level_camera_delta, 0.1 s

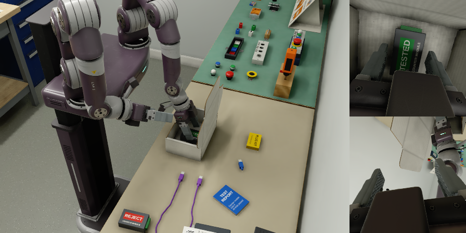R -52 772 875, 77 51 38, -60 39 70, 94. L 71 1012 1050, 35 93 -13, -37 0 -93, 70. Base. Camera 1059, 0 66 75, 100 0 0

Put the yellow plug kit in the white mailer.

R500500500500500500500 L497456500499500500500 B500500500
